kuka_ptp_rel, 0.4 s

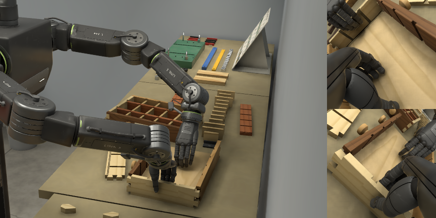R joints 83 39 -98 67 126 -63 -76, 576 -182 39, 0 -2 -100, -2 100 -2, 5, tips 12 27 104, 17 46 105, 3 45 105, -10 45 102, -23 42 92. L joints 89 11 -117 49 -39 55 105, 603 25 23, 1 7 -100, 5 100 7, 50, tips 13 -8 105, 18 -70 105, 3 -70 105, -11 -71 102, -23 -73 91. Torso joints 722. Base. Camera 830 -1276 720, -20 90 -38, 97 24 4

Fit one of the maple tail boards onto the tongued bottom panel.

R: PTP_REL {A1 -0.05, A2 -0.36, A3 0.13, A4 -0.22, A5 -0.11, A6 0.01, A7 0.20}
R: GRIP(0.0)
L: GRIP(51.5)
L: SET_index({index_x -0.1, index_y -0.9, index_z 1.0})
